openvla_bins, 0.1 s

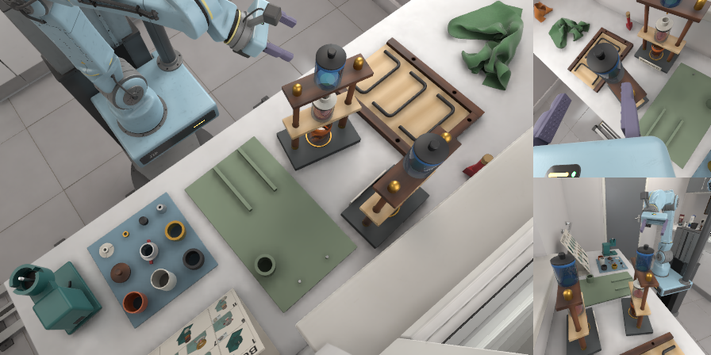R 38 -240 752, 85 26 45, -10 93 -35, 72. Base. Camera 1055, -5 -35 -93

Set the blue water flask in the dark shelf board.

done
